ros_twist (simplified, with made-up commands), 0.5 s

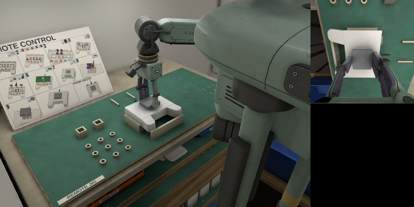R 571 53 95, 0 0 -100, 99 15 0, 52. Base. Camera -83 432 551, 72 -44 -53, -53 -85 -1

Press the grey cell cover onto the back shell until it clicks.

twist: {linear: {x: 0.000, y: 0.001, z: -0.013}, angular: {x: 0.00, y: 0.00, z: 0.00}}
gripper: {position: 0.043}
cmd_vel: {linear: {x: 0.000, y: 0.000}, angular: {z: 0.000}}
